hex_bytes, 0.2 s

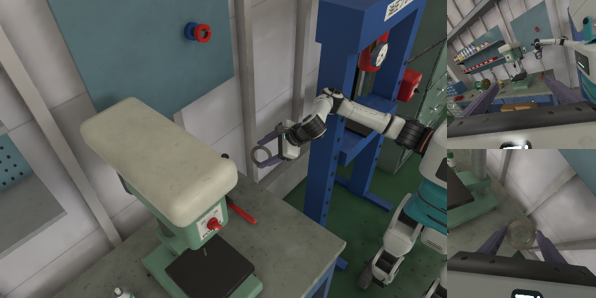R 53 881 883, -61 72 32, 9 -33 94, 81. L 790 771 289, -91 7 40, 40 23 89, 128. Camera 2107, -7 69 72, 100 10 0

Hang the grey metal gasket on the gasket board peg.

9D39677297508E3786712800800800800800800000
